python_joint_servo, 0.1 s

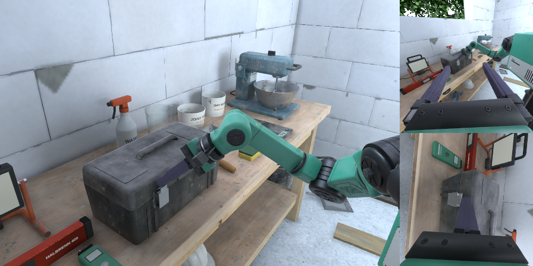R joints -15 44 44 113 -128 73 -69, 470 -441 173, 75 -16 -65, 51 -49 71, 0. L joints 31 44 -6 97 -48 86 -57, 398 113 370, -6 -100 -7, -100 6 2, 80. Torso joints 808. Camera 455 165 600, -12 -89 -44, -99 12 1
right.servo_j([-0.256, 0.760, 0.770, 1.981, -2.236, 1.271, -1.200])
right.gripper.move(0.000)
left.servo_j([0.539, 0.760, -0.108, 1.689, -0.845, 1.502, -1.003])
left.gripper.move(0.080)
torso.move(0.808)

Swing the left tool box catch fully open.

right.servo_j([-0.225, 0.802, 0.759, 1.949, -2.196, 1.342, -1.171])
right.gripper.move(0.016)
left.servo_j([0.542, 0.759, -0.111, 1.686, -0.846, 1.503, -1.003])
